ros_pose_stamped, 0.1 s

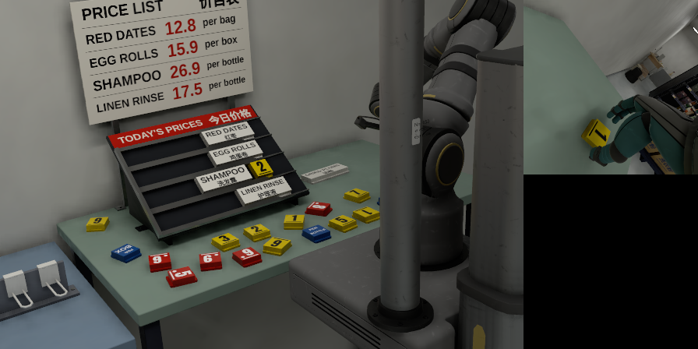R 392 -301 48, 1 1 -100, 17 -98 -1, 53, tips 13 6 104, 18 72 106, 3 72 105. Base. Camera -639 706 574, 81 -48 -34, -53 -84 -7
pose: {position: {x: 0.3922, y: -0.3006, z: 0.0477}, orientation: {x: -0.996, y: -0.087, z: -0.004, w: 0.004}}
gripper: {position: 0.0534}
thumb: {thumb_x: 0.0125, thumb_y: 0.0062, thumb_z: 0.1042}
index: {index_x: 0.0181, index_y: 0.0721, index_z: 0.1055}
middle: {middle_x: 0.0034, middle_y: 0.0723, middle_z: 0.1054}
base: {forward: 0.0000, left: 0.0000, turn_left: 0.000}

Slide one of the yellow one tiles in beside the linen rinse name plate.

pose: {position: {x: 0.3895, y: -0.3106, z: 0.0305}, orientation: {x: -0.994, y: -0.111, z: -0.001, w: 0.001}}
gripper: {position: 0.0538}
thumb: {thumb_x: 0.0125, thumb_y: 0.0059, thumb_z: 0.1042}
index: {index_x: 0.0181, index_y: 0.0723, index_z: 0.1055}
middle: {middle_x: 0.0034, middle_y: 0.0725, middle_z: 0.1054}
